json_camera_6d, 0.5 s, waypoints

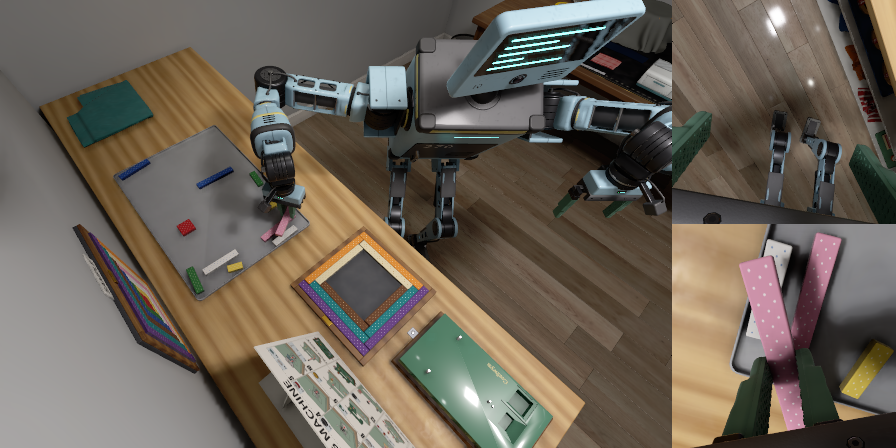R -147 -34 1056, -2 53 84, -96 -25 14, 21. L 577 -29 808, -3 53 85, -100 0 -3, 110. Base. Camera 948, 3 -53 -85
{"right": {"position": [-0.147, -0.034, 1.056], "rotation": [-0.288, 0.807, -0.516, -0.957, -0.252, 0.140], "gripper": 0.021}, "left": {"position": [0.577, -0.029, 0.808], "rotation": [0.016, 0.846, -0.533, -1.000, 0.000, -0.030], "gripper": 0.110}, "base": [0.000, 0.000, 0.000]}

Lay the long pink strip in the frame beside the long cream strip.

{"right": {"position": [0.007, 0.050, 1.009], "rotation": [0.299, 0.810, -0.505, -0.954, 0.245, -0.172], "gripper": 0.013}, "left": {"position": [0.577, -0.029, 0.808], "rotation": [0.016, 0.846, -0.533, -1.000, -0.001, -0.031], "gripper": 0.110}, "base": [0.000, 0.000, 0.000]}
